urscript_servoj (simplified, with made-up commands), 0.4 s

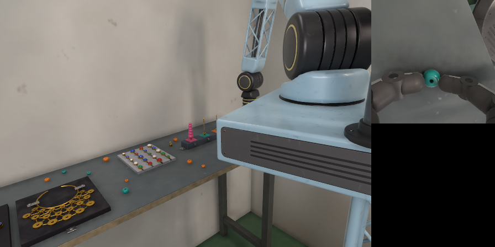R joints 57 48 10 125 -44 11 -139, 396 -375 10, 0 0 -100, -67 74 0, 16, tips 0 -23 158, 30 123 158, 0 16 159, -30 123 158. Torso joints 610. Base. Camera -55 582 457, 62 -72 -31, -77 -63 -7
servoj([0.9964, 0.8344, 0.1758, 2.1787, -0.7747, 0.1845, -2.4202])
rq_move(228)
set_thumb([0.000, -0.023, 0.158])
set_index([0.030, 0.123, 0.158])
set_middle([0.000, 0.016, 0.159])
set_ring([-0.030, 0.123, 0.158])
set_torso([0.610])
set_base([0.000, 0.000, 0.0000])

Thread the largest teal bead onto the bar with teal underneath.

servoj([1.0240, 0.7626, 0.2785, 2.1714, -0.7161, 0.2923, -2.4344])
rq_move(255)
set_thumb([0.000, -0.019, 0.156])
set_index([0.030, 0.110, 0.168])
set_middle([0.000, 0.012, 0.157])
set_ring([-0.030, 0.110, 0.168])
set_base([0.000, 0.000, 0.0003])
